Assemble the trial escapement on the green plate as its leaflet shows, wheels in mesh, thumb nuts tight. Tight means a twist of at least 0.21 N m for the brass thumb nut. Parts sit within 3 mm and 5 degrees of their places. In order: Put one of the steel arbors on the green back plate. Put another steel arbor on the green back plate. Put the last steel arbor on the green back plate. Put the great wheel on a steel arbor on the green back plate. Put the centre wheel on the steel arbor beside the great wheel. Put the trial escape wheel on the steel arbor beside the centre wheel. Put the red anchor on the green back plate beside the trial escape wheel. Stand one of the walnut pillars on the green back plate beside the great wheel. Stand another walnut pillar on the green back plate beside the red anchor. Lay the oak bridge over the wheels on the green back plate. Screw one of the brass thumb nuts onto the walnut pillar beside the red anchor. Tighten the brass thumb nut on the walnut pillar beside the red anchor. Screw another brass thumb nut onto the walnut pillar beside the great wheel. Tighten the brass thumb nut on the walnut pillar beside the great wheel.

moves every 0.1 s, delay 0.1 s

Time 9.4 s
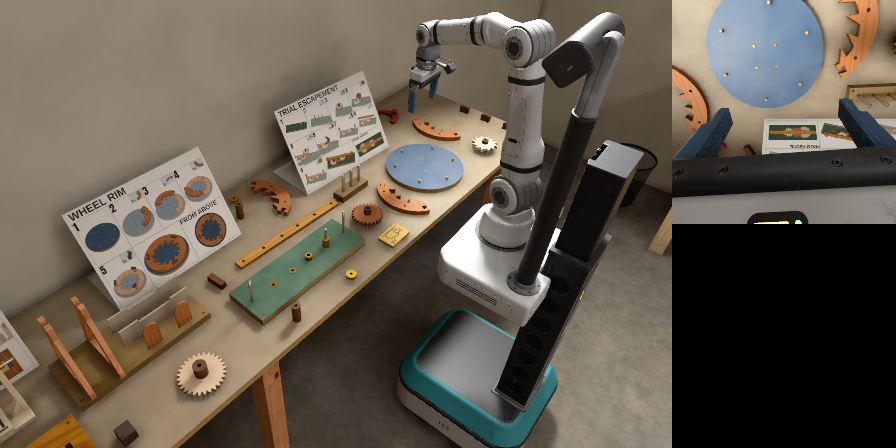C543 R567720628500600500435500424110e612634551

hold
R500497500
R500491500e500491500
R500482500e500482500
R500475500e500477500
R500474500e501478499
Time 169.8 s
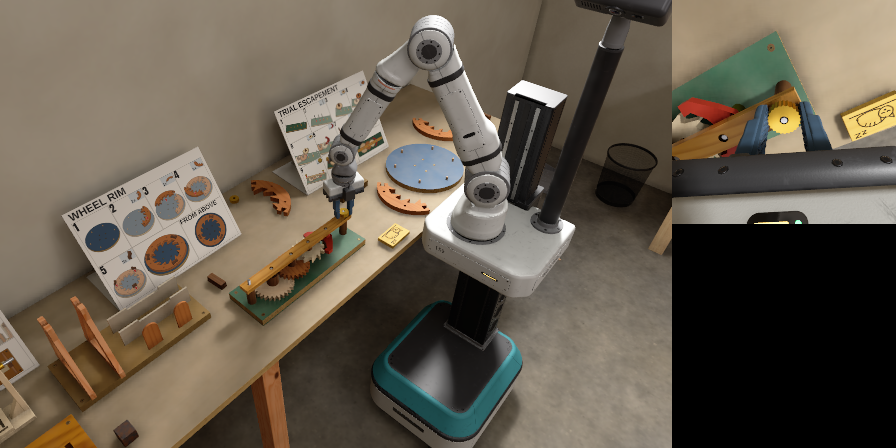C543 R503764543500600500594500535031e550626532

R500500500500558500500
R500500500500558500500
R499500500500558499500
R499500500500558499500
R499500500500558499500
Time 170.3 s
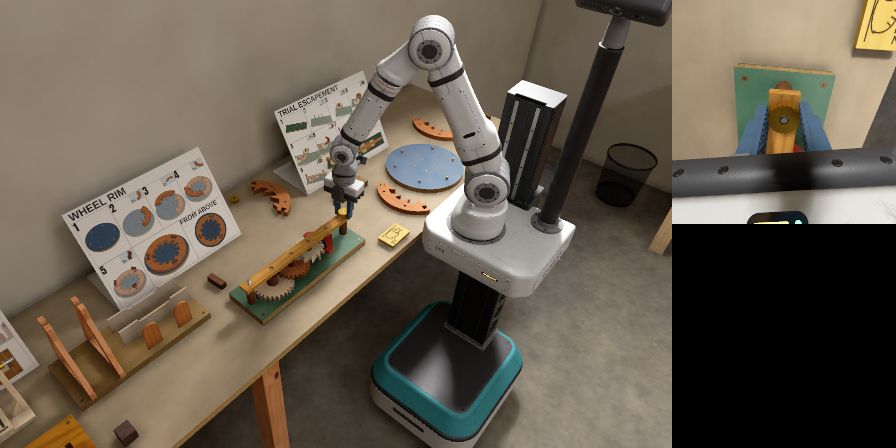C543 R503765543500600500578500438030e550626532

R499500500500558500500
R499500500500558500500
R499500500500558500500
R499500501500558499500
R499500501500558499500
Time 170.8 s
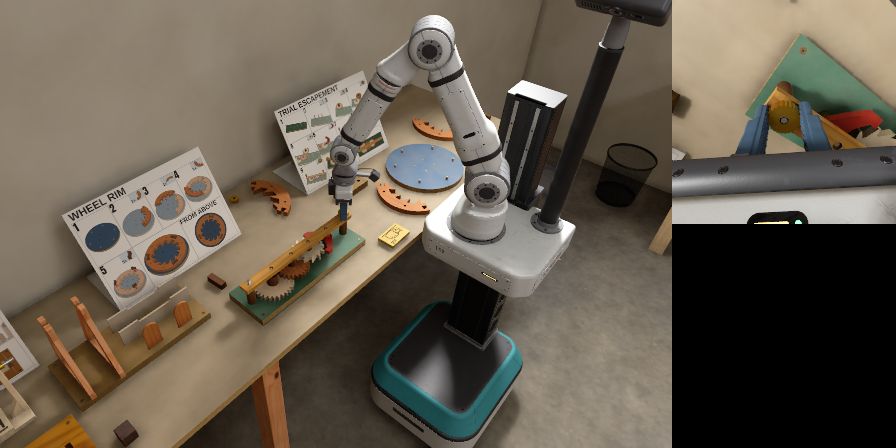C543 R503765542500600500487500401030e550626532

R499500501500558500500
R499500501500558500500
R499500501500558500500
R499500501501558500500
R499500502501558500500
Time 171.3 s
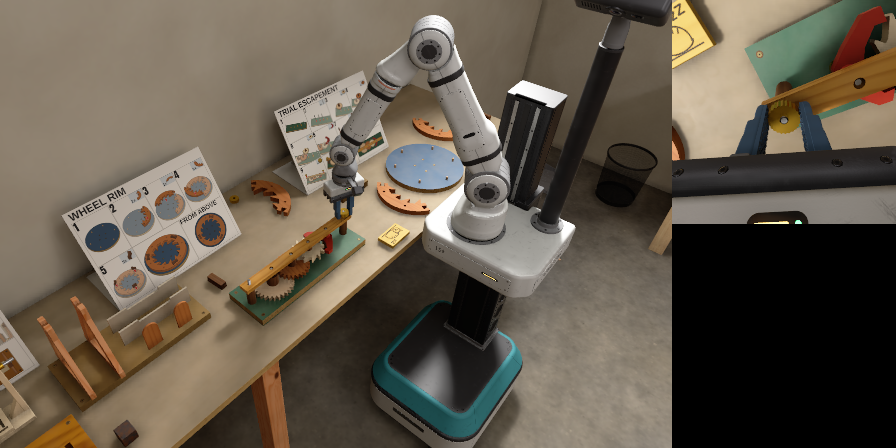C543 R503765542500600499412500452030e550626532

R499500502500558499500
R499500502500558499500
R500500502500558499500
R500500501501558500500
R499500500501559500500
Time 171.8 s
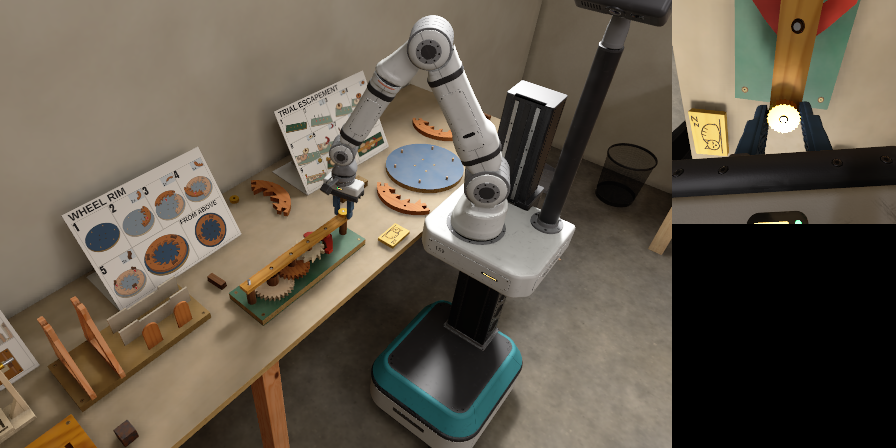C543 R503765543500600499413501549031e550626532

R499500500500556499500
R499500501500536500500
R500500501500515500500
hold
R499500501500501500500
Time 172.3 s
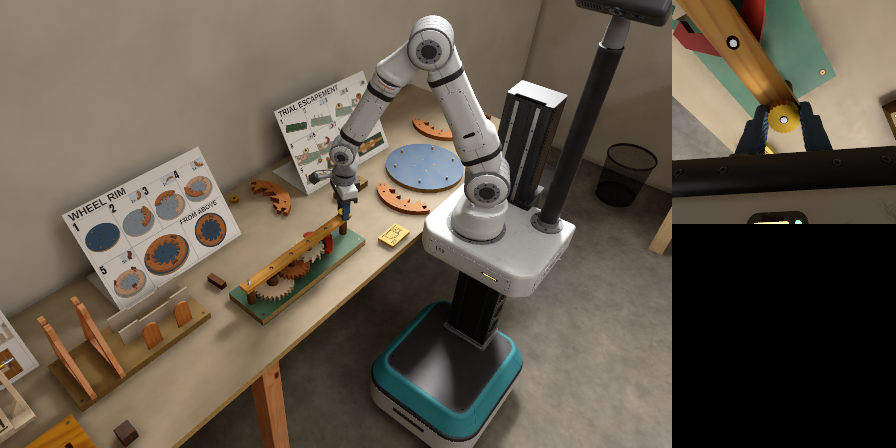C543 R503765542500600500468500595031e550626532

R499500501500501500512
hold
hold
hold
hold
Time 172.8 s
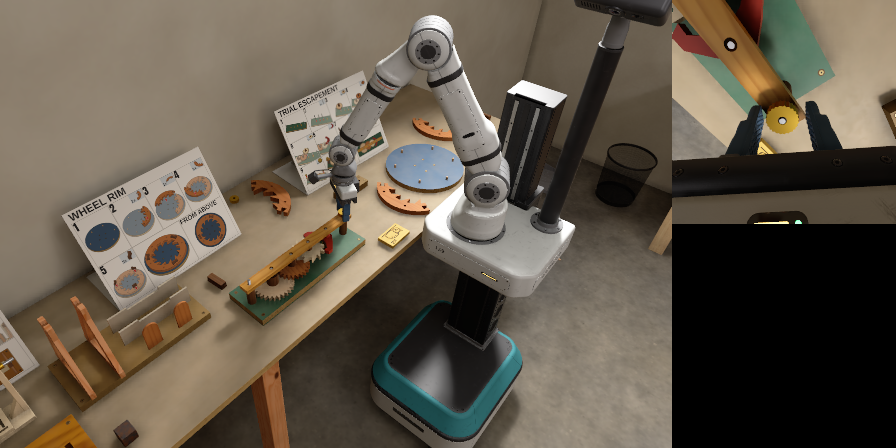C543 R502765543500600500469500595043e550626532

hold
R501494500
R501488500
R501481500
R500478500
R500481500
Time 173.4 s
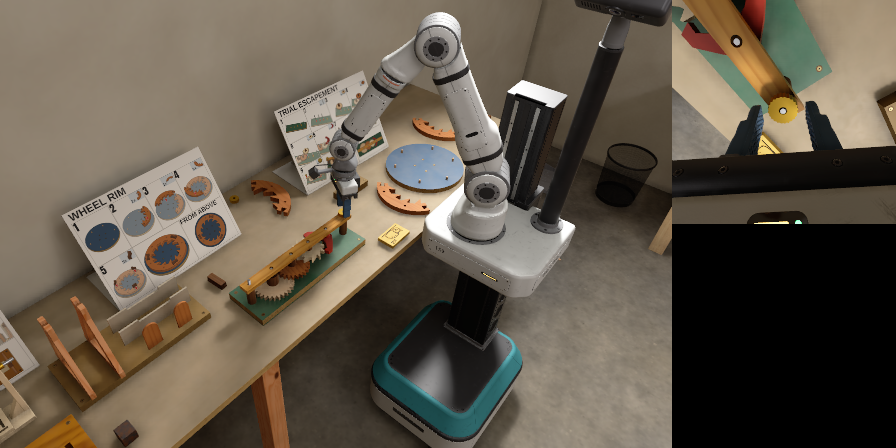C543 R503760543500600500469500595043e553624532

R500488500
R500495500
hold
hold
hold
B503500500
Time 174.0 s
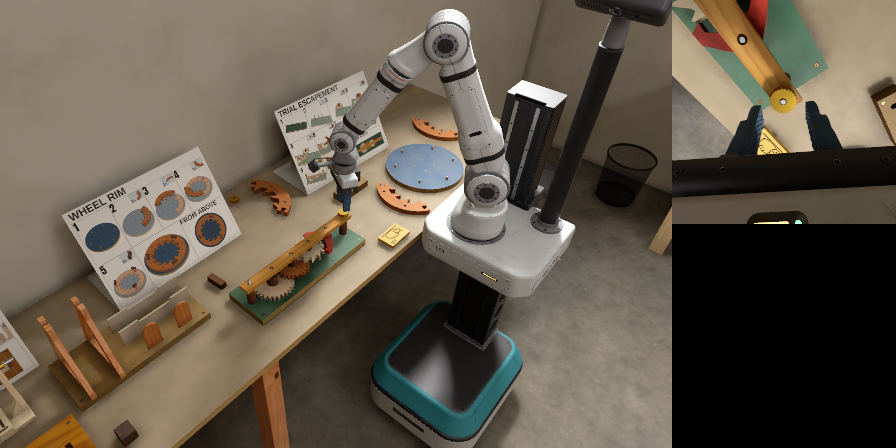C543 R503755543500600500469500595043e558622531

B510500500
R499500499 B521500499
B531500499
B539500498
B545500498
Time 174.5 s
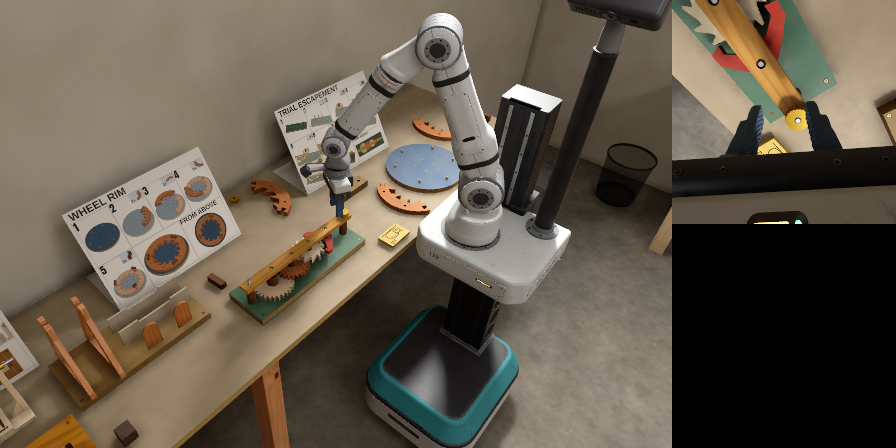C543 R496755535500600500469501595043e553622525

B549500497
B549500496
B545500496
B539499496
B531499496
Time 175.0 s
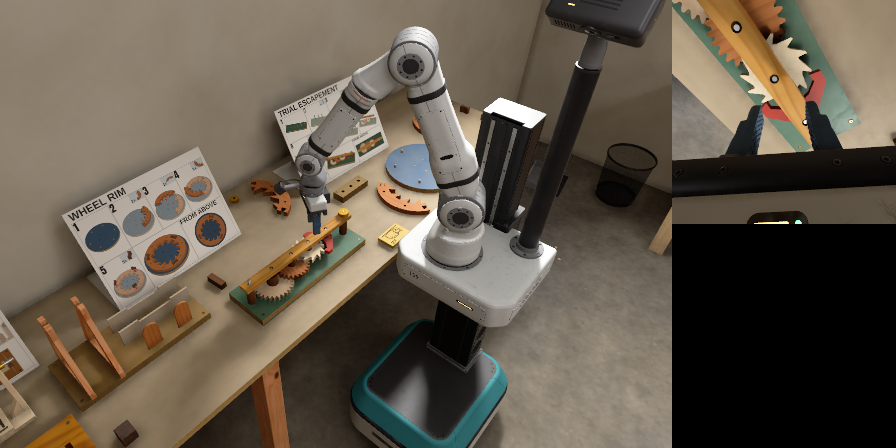C543 R481755519501600500469500595043e537622507

B521499497
hold
hold
hold
R497501505500496500500 B500500500
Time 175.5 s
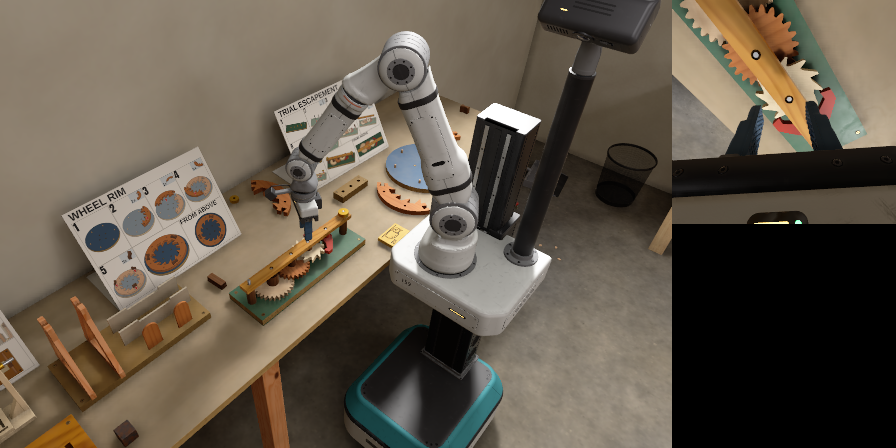C543 R476755513500600500470500595043e531622500

R492502512500492500500
R488503522500487499500
R485503529500483499500
R483504531501481500500
R482504531501481500503
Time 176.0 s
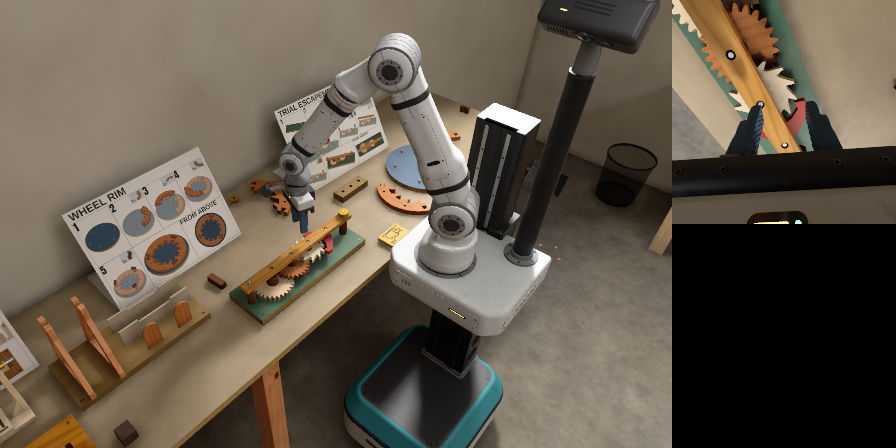C543 R471756521501600500454501589043e527624504

R482504531501480500500
R482504532501480499500
R483504532501480499500
R483504531501481500500
R482504531500481500500
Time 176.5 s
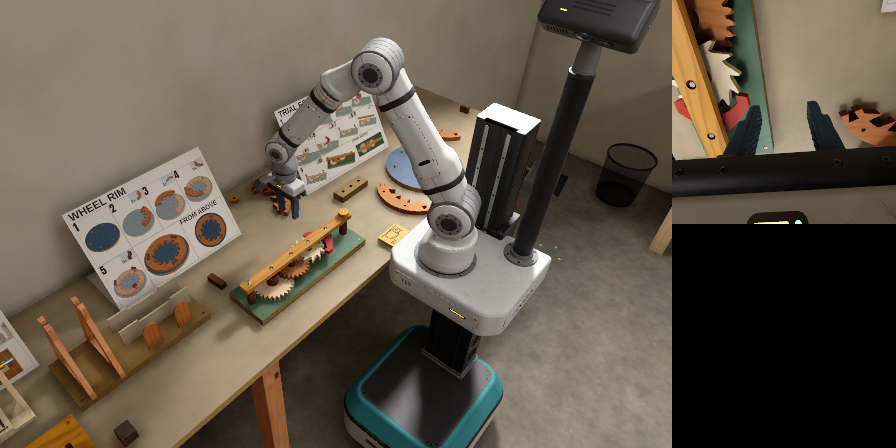C543 R462758537502600501426501567046e519630512

R482504531501481500500
R481505530501480500500
R480504529501480500503
R479504528501480500500
R479504528501481500500
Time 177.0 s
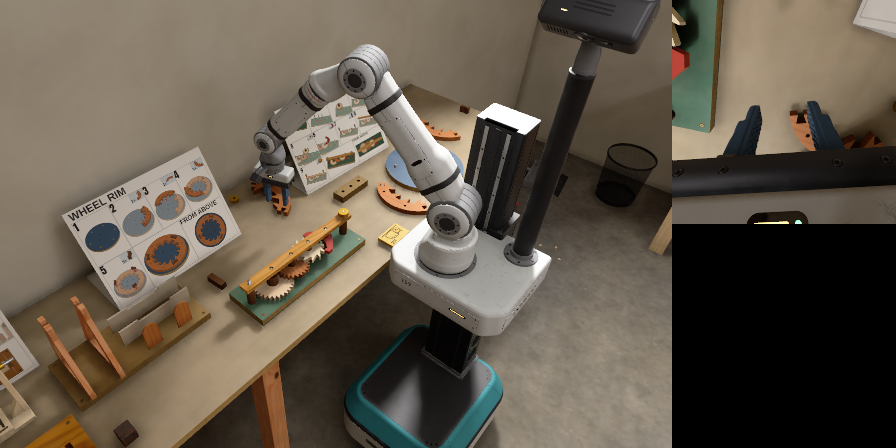C543 R453761553502600503407500537046e512637521

R478504527501481500500
R477504526501481500500
R476504525501480500500
R475504524501480500500
R474504524501481501500
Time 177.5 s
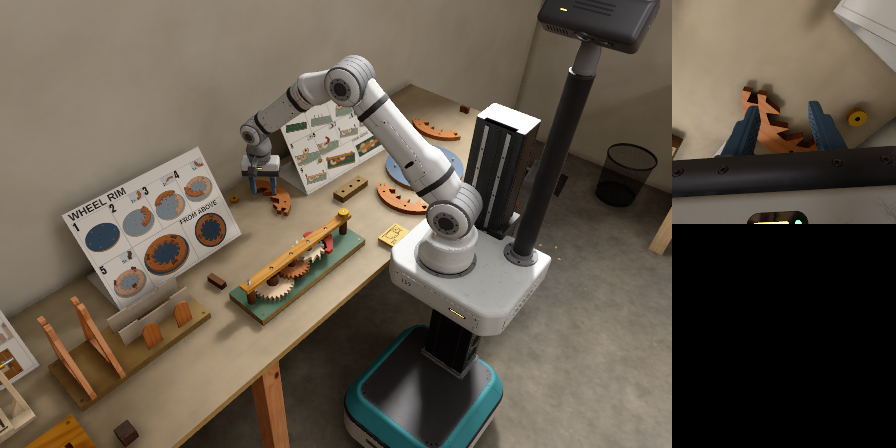C543 R439763568501600504400501499049e505647528

R474504524501481501500
R474504523501480500500
R472504521501480500503
R471504520501481501500
R471504520501481501500
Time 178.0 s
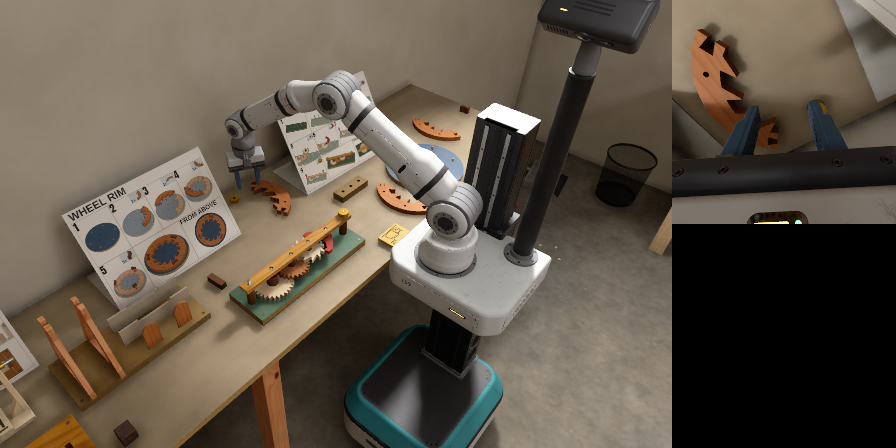C543 R427765578499600505405501468049e497660534

R474506518500481501500
R477508514500481500500
R482510510501481500500
R487511506501481501500
R493514504500481501500
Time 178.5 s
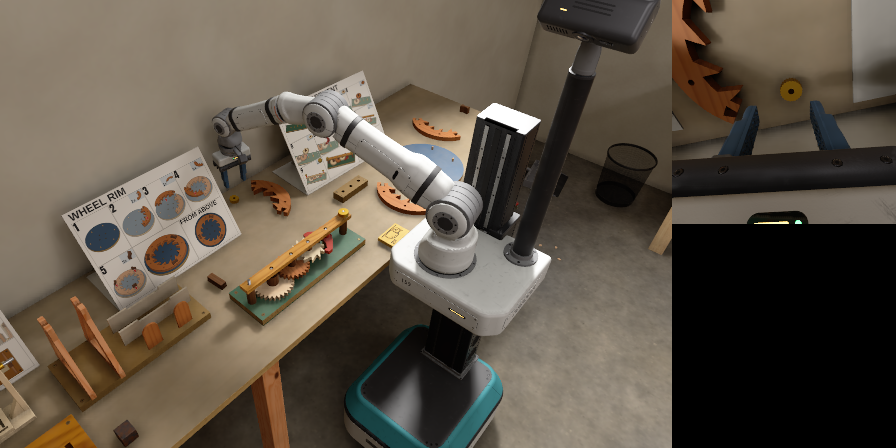C543 R414769587496600505424501435052e491675539

R496515503500481500500
R498513502500484500500
R499510500500488500500
R501505500500493501500
hold
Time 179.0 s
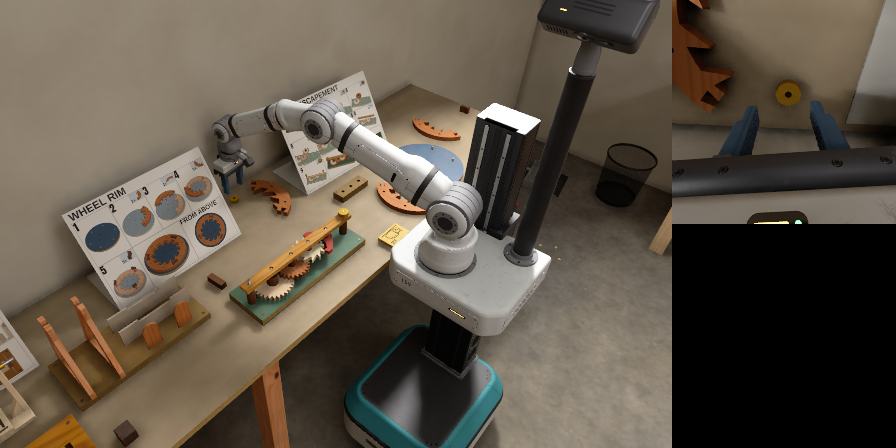C543 R412776588495600504445500416052e489681541

R500500500
hold
R500501499500500500497
R500504499
R499508499
R498515498500501499491
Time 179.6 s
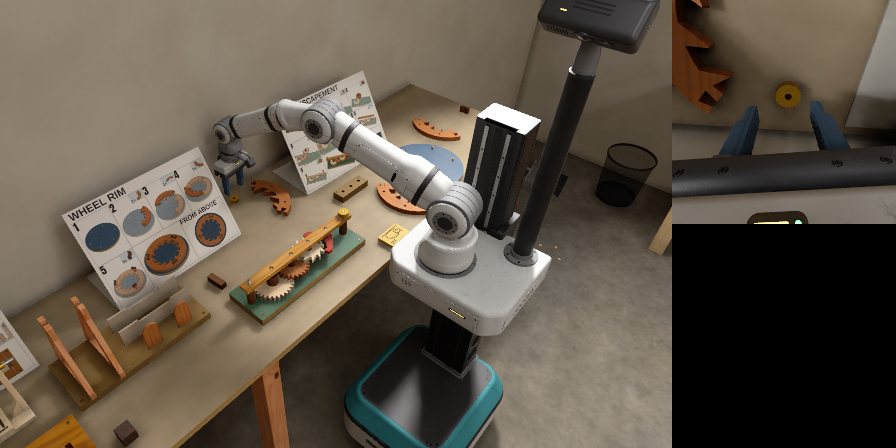C543 R412776588494600504446500416052e489681541

R498521497
R498522497
R499518499
R500512500
R500508500
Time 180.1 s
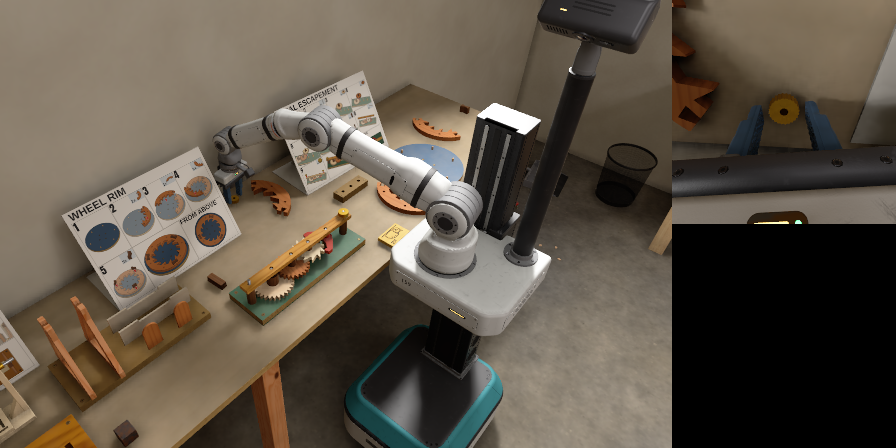C543 R411785587495600504445500416043e487687541

hold
hold
hold
R500500500500500500460
R500500500500500500460
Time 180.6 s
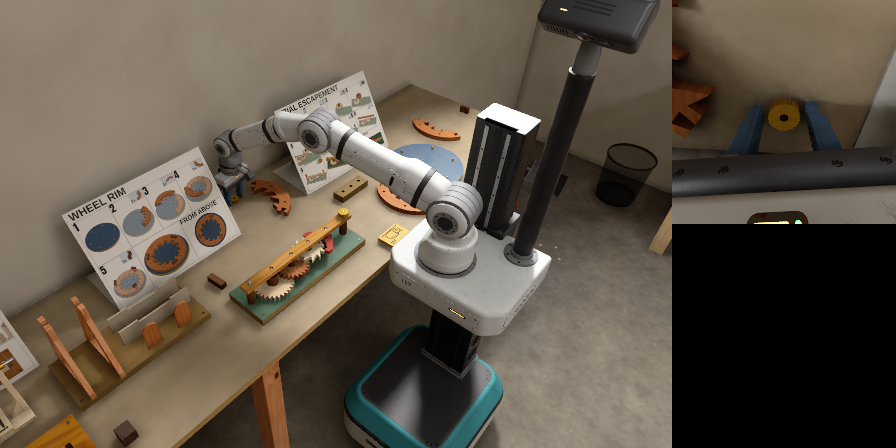C543 R411788587495600504445500416043e487689541

R500500500500500500460
R500499500500500500463
hold
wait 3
R500494500
R500485500
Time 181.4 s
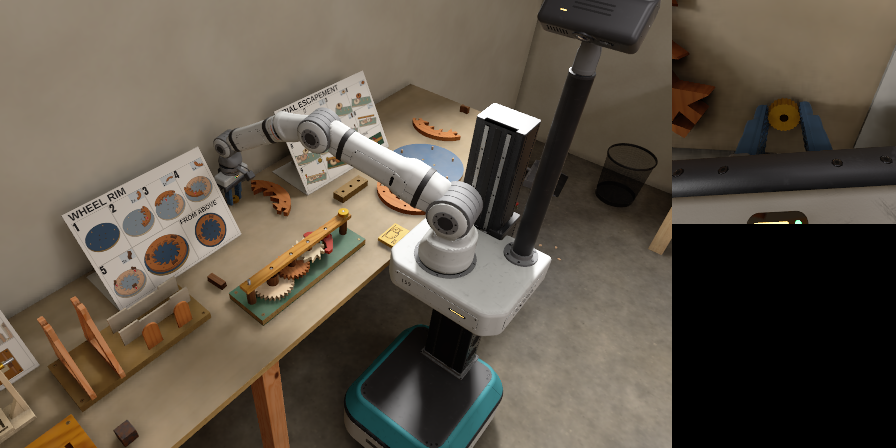C543 R411788587495600504445500416031e487689541

R500471499
R501460499
R500450500
R501448500500499500500
R506452497500498500500
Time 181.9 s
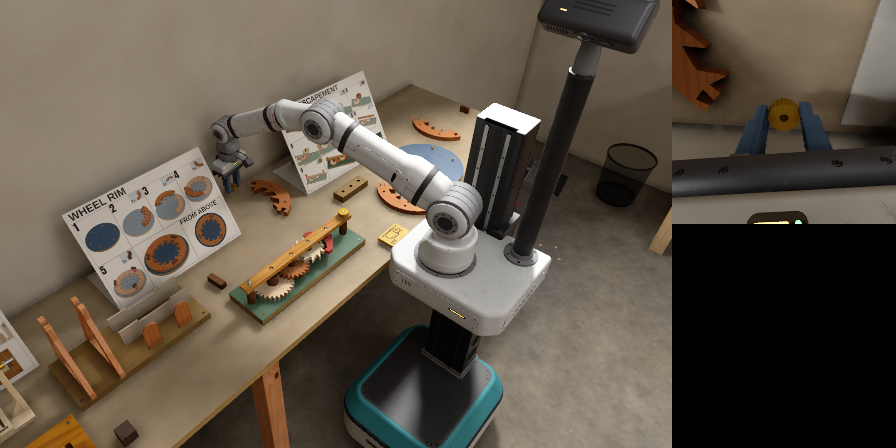C543 R411775587495600504445500416031e489680540

R512459492500496500500
R523472485500492500500
R533484479500487500500
R540493472500484500500
R542497466500483499500
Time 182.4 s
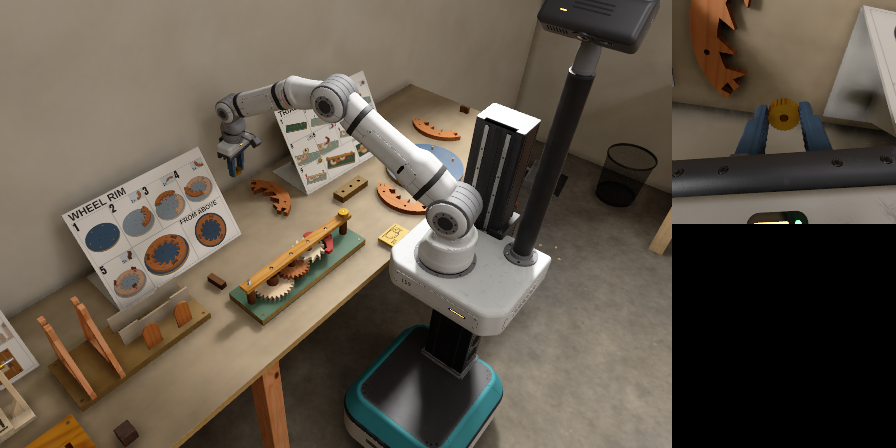C543 R420755581494600503456500410031e498660535

R538499461500482499500
R532499457499481499500
R526499454499481499500
R520500451499481500500
R514499448500481500500
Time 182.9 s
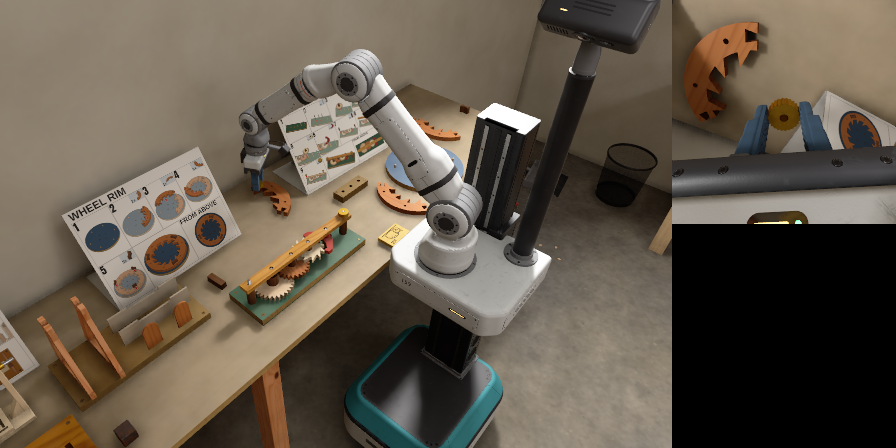C543 R437753563493600501483500401031e509641524

R508499446500481500500
R503499444500482499500
R499500444499483499500
R498499444499483500500
R498499444499483500500
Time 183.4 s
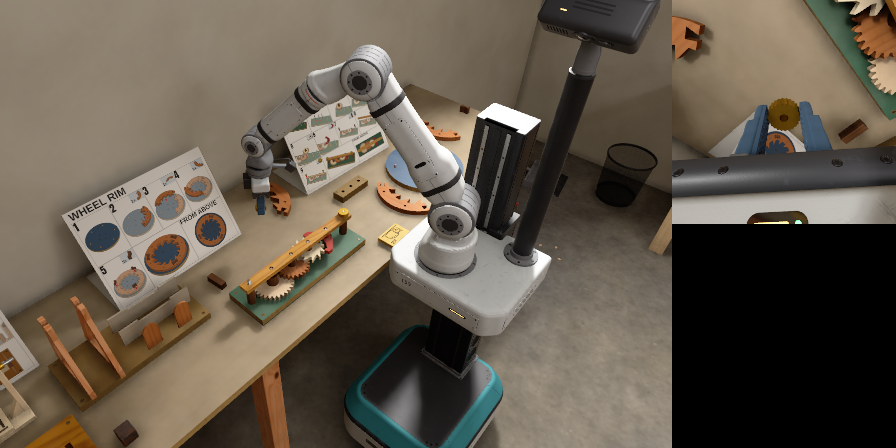C543 R442753533494600499520501402031e513634511

R498498444500483500500
R498499444500483500500
R498499445499482500500
R498499445499482500500
R498499446499483500500
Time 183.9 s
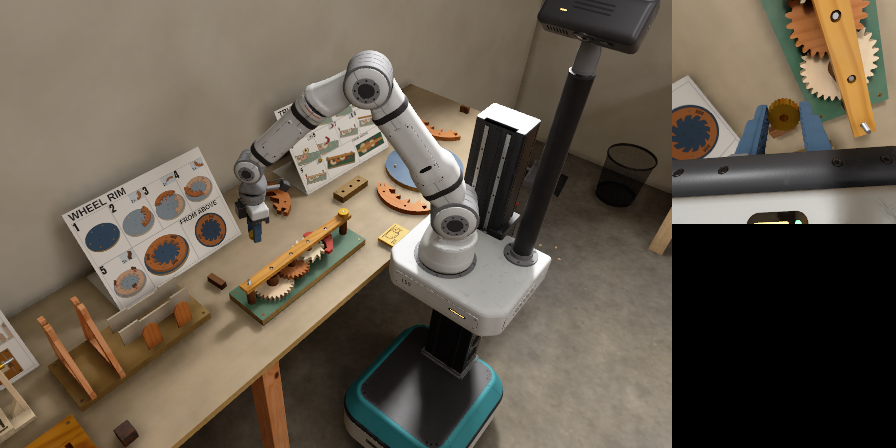C543 R441753504494600497549500413031e513631498

R498499448499484500500
R498499454499486500500
R499500463500489500500
R499504474500492500500
R499508483500495500500
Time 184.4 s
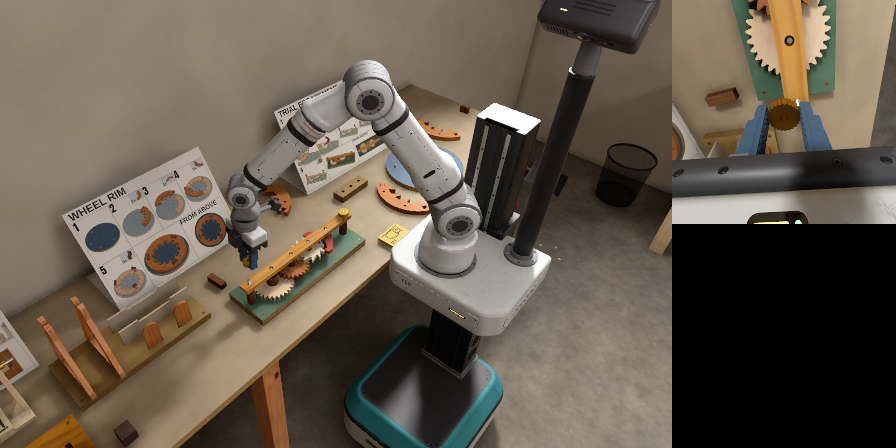C543 R440753479496600495570500429031e513632487

R499510492
R500509498
R501505500499500500500
hold
R500500501
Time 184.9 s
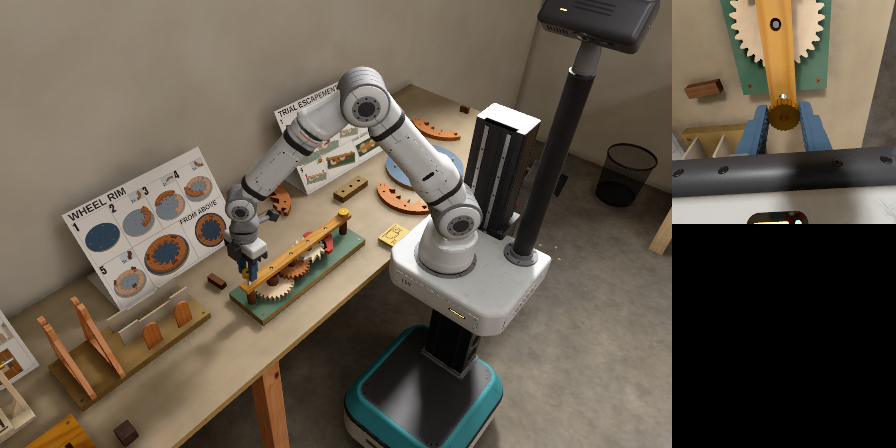C543 R440757474496600495574500432031e510634485

hold
hold
R499503500501500501500
R499506500
R499508500501500500500
R500508500
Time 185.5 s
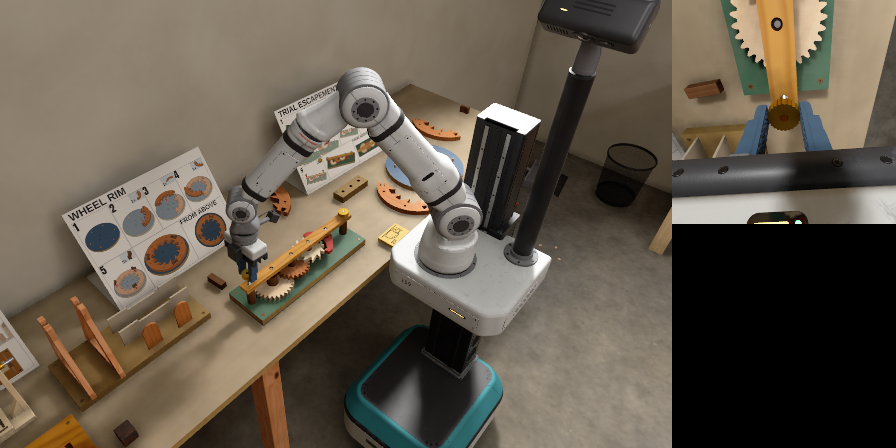C543 R440758475495600495574500432031e509634485

R500508500
R500508500
R500508500
R500506500
hold
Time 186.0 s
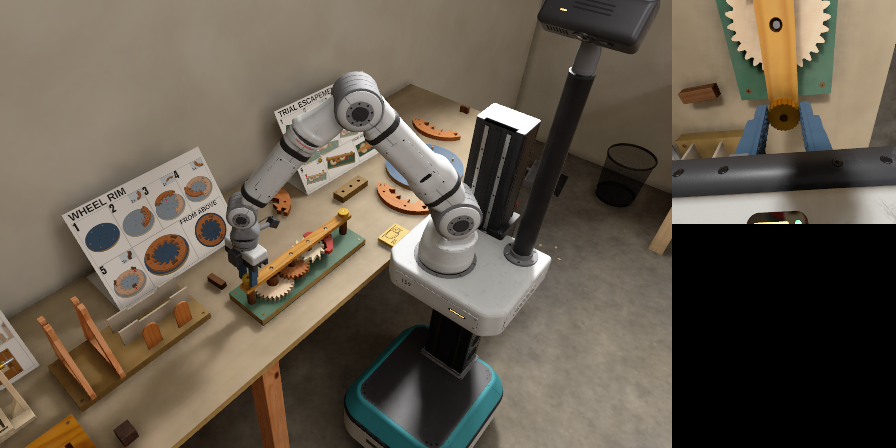C543 R440762475495600496574501432031e507636484

hold
R500502501500500500513
hold
hold
R499500500
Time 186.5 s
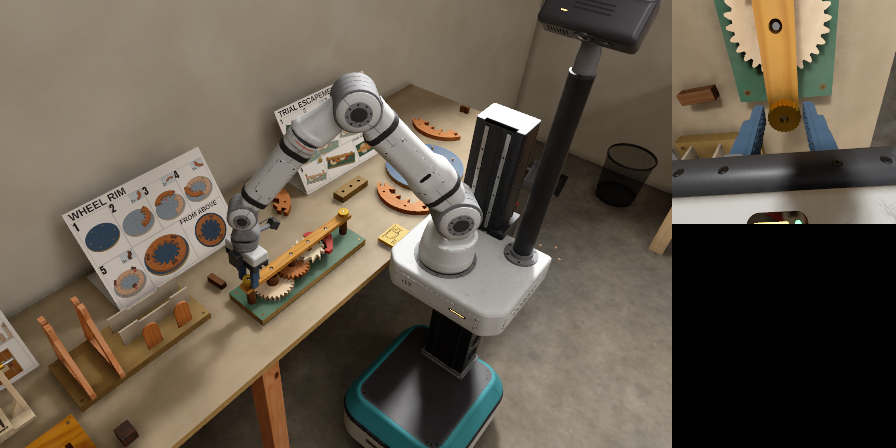C543 R440763475495600496574500432042e506637484

hold
hold
hold
hold
R501499500502500497500
R502499501504500495476
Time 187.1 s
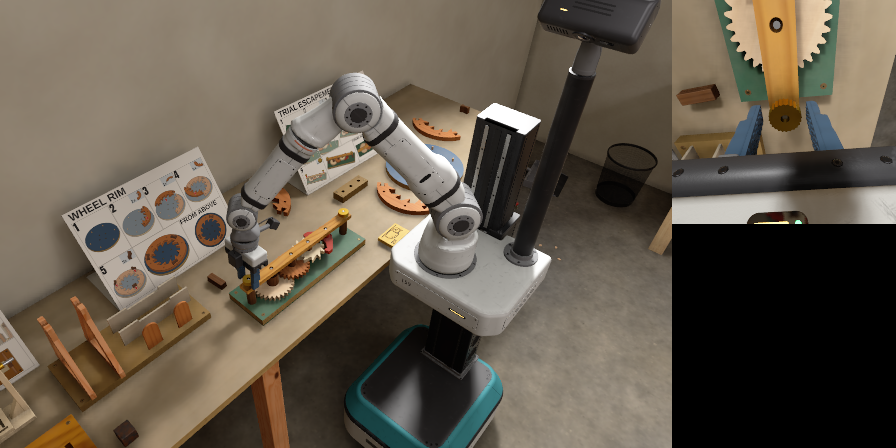C543 R440763475496600496574500432044e506637484

R501499501504500496500
hold
hold
hold
hold
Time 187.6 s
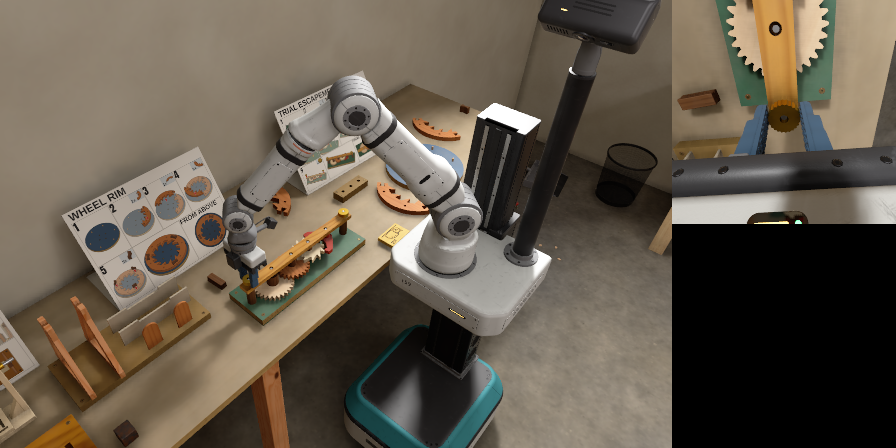C543 R440763475500600500574500432031e505638483

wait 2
R499500500500522500500
R499500500500545500500
R499500500500556500500
R499500501500557500500
R499500501500558500500
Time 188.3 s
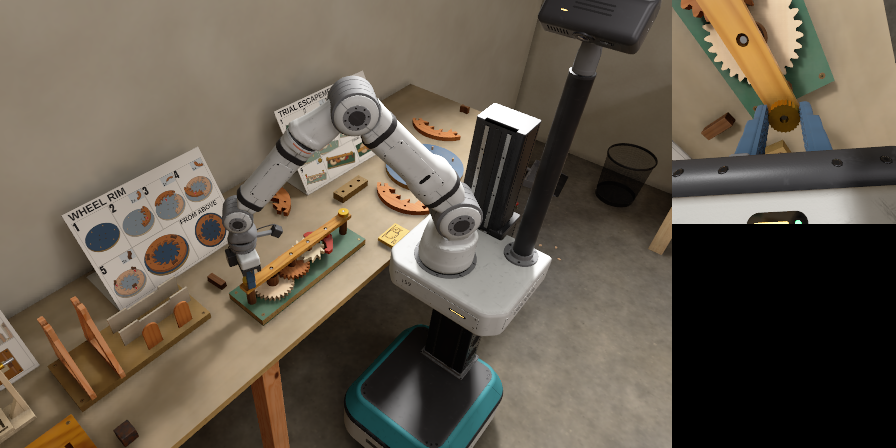C543 R440763475501600500532500405031e505638483

R499500501500558500500
R499500501500557500500
R499500502501557500500
R499500502501558500500
R499500502500558500500
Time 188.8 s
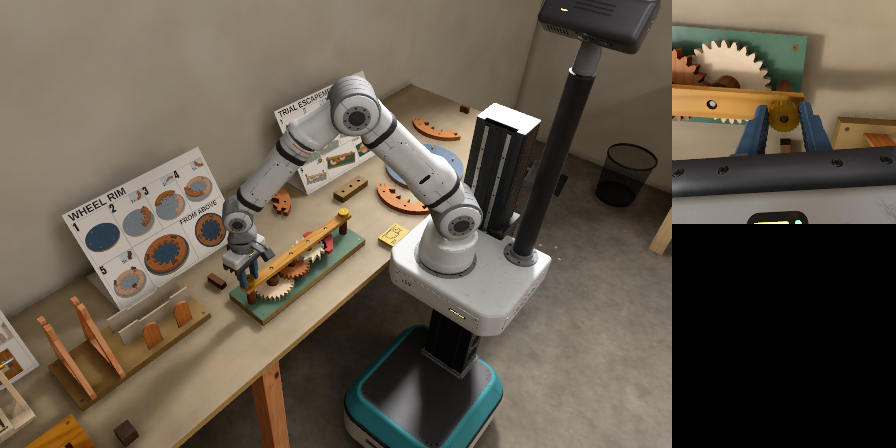C543 R440763474501600500437500422031e505638483

R499500502501557500500
R500500503501557500500
R500500503501557500500
R500500503500558500500
R500500503501558500500
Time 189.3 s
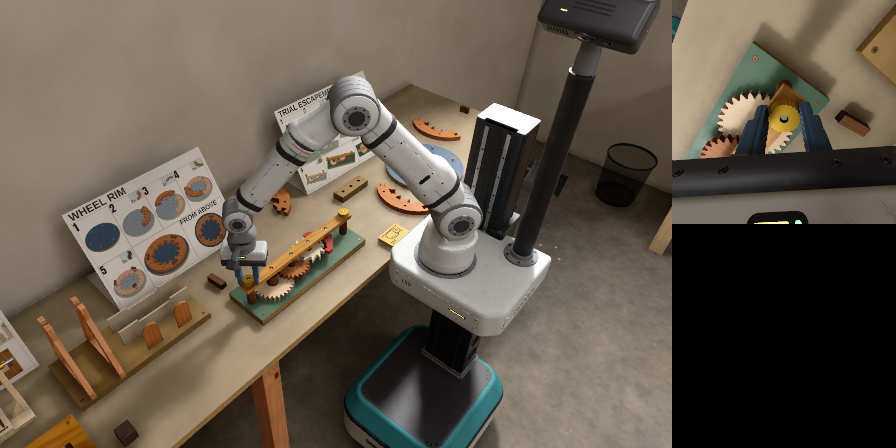C543 R440763474500600500401500513031e505638483

R501500503501558500500
R501500502501557500500
R501500502500553500500
R501500502500535500500
hold
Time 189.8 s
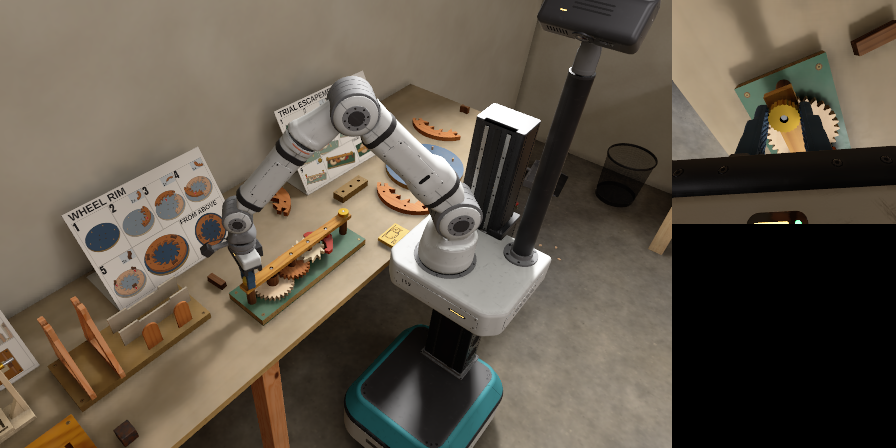C543 R440763474500600500457500590031e505638483

hold
hold
R502500502500499499510
R502500502500493499508
R502500502501475500500
R501500501500455500500
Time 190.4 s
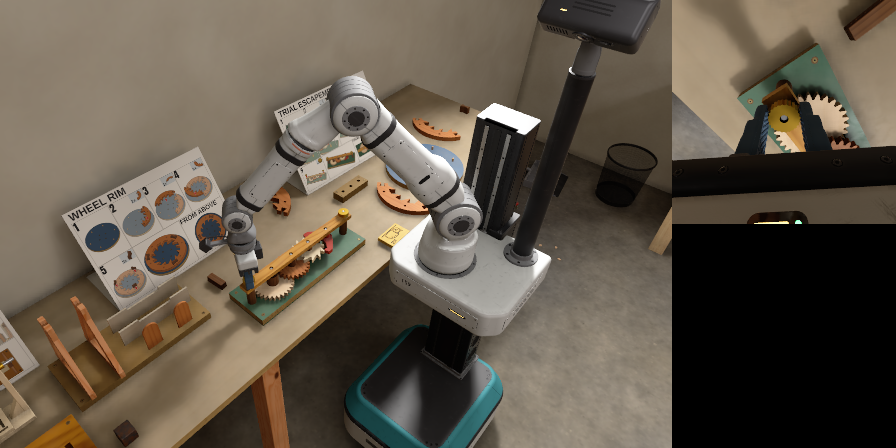C543 R440763475500600500465500594033e505638483

R500500499500445500500
R500500500500443500500
R500500500500443500500
R500500500500443500500
R500500500500442500500
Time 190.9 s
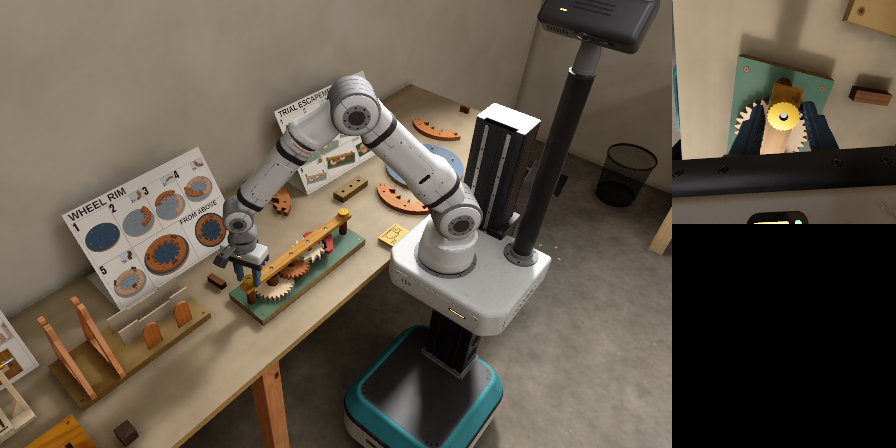C543 R440763475500600500404500530039e505638483

R500500500500442500500
R500499500500443500500
R500500500500443500500
R500500500500443500500
R501500500500443500500
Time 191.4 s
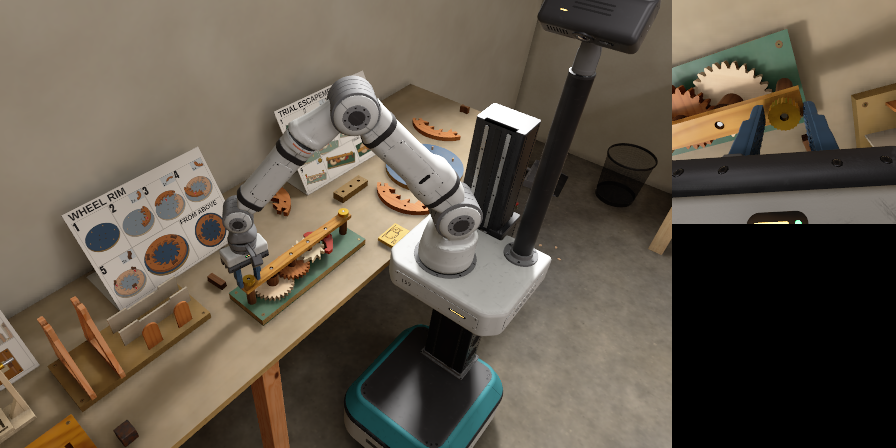C543 R440763475500600500425500434039e505638483

R500500500500442500500
R500500500500442500500
R500500500501443500500
R500499501501443500500
R500499500500443500500
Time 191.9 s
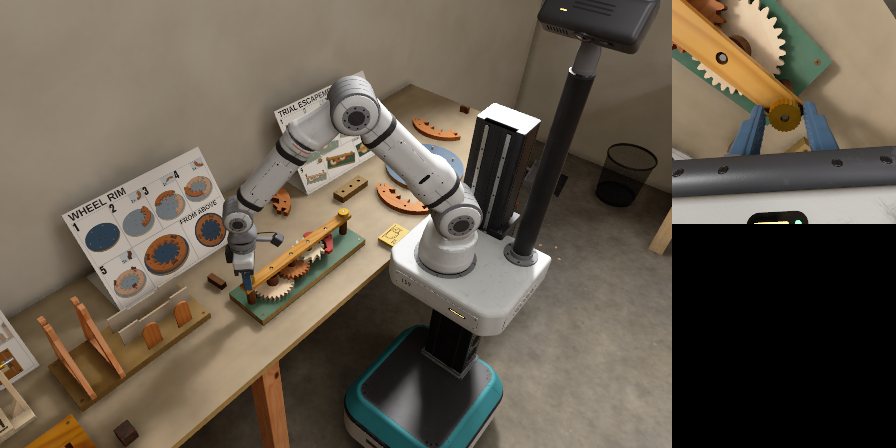C543 R440763475500600500508500400039e505638483

R500500500500443500500
R500500500500443500500
R500500500500442500500
R500500500500442500500
R500500500500443500500
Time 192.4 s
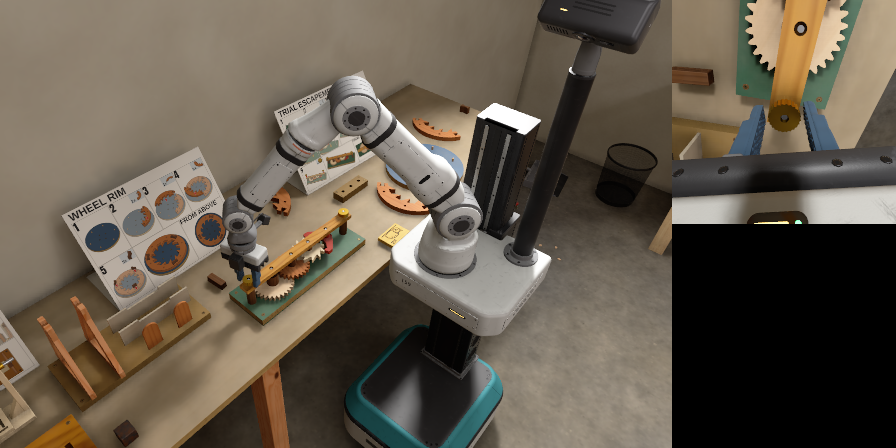C543 R440763475500600500593500464039e505638483

R500500500500443500500
R500500500500443500500
R500500500500442500500
R500499500500442500500
R501499500500443500500
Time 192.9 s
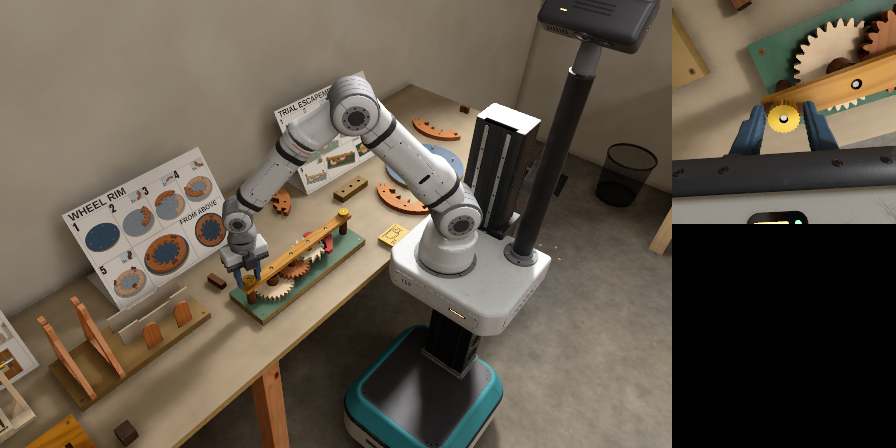C543 R440763475500600500579500561039e505638483

R500500500500447500500
R500500500500465500500
hold
hold
hold
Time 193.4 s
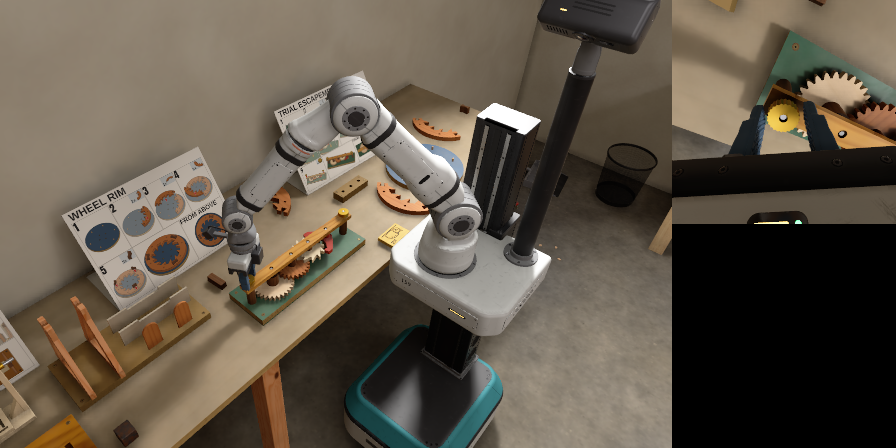C543 R440763475500600500519500598039e505638483

R500500500500502500481
R500500500500507500500
R500500500500526500500
R500500501500545500500
R500500501500555500500
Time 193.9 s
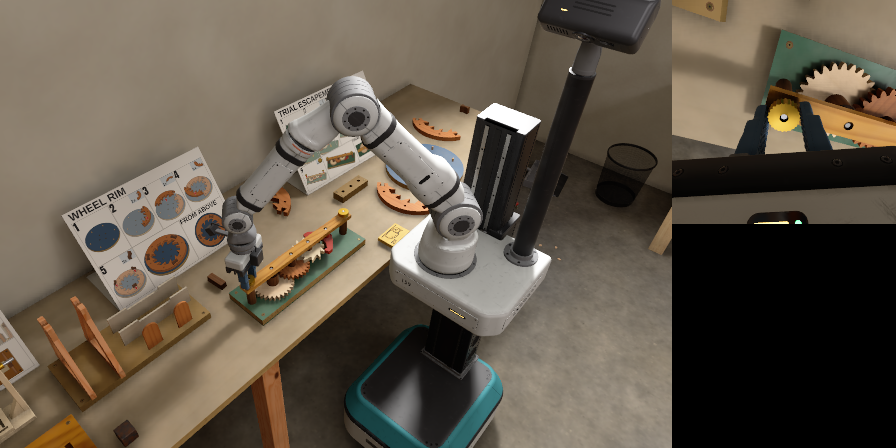C543 R440763475500600500534500594031e505638483

R500500501500557500500
R500500501500558500500
R500500501500558500500
R500500501500558500500
R500500501500557500500
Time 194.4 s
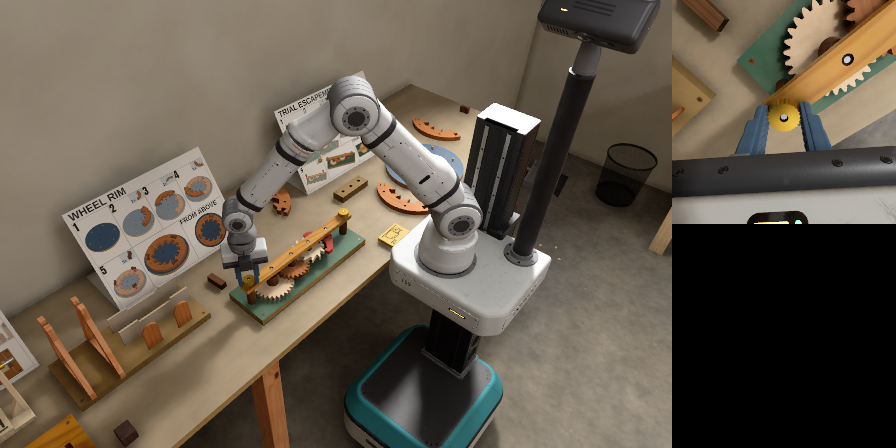C543 R440763475500600500598500521031e505638483

R500500501501557500500
R500500501501558500500
R500500501500558500500
R500500501500557500500
R500500501500557500500
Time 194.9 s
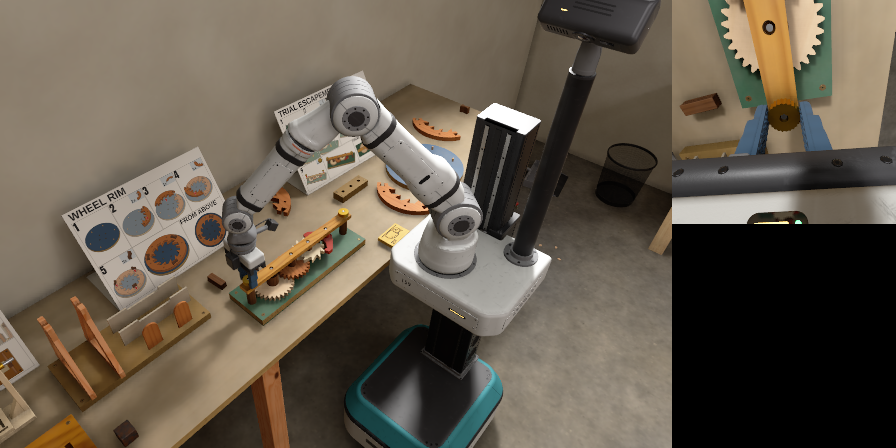C543 R440763475500600500569500427031e505638483

R500500501500558500500
R500500501500558500500
R500500501500557500500
R500500501500557500500
R500500501500558500500
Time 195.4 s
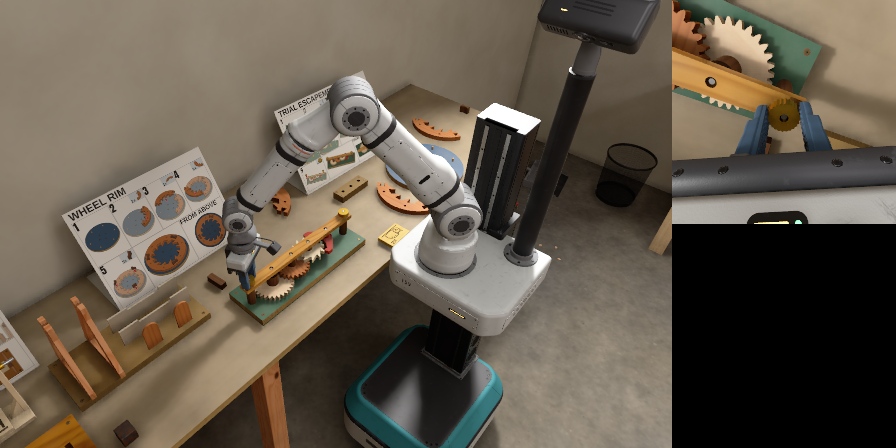C543 R440763475500600500464500407031e505638483

R500500501500558500500
R500500501500557500500
R500500501500557500500
R500500501500558500500
R500500501500558500500
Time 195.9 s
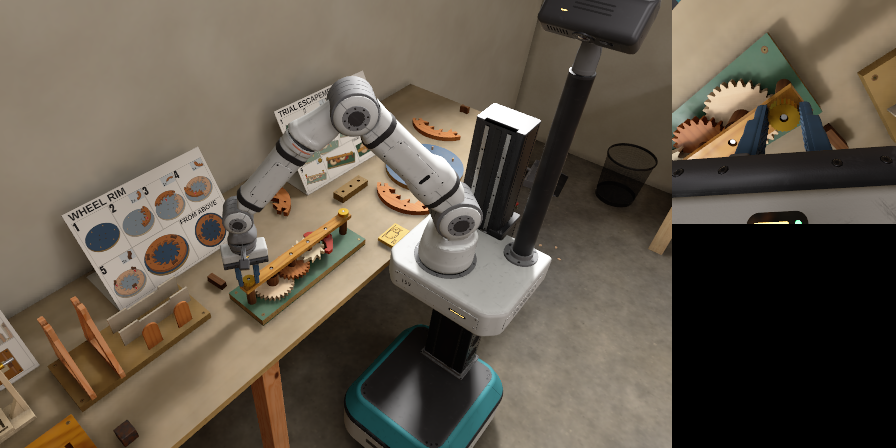C543 R440764475500600500402500482031e505638483

R500500501500557500500
R500500501500557500500
R500500501500558500500
R500500501500558500500
R500500501500554500500
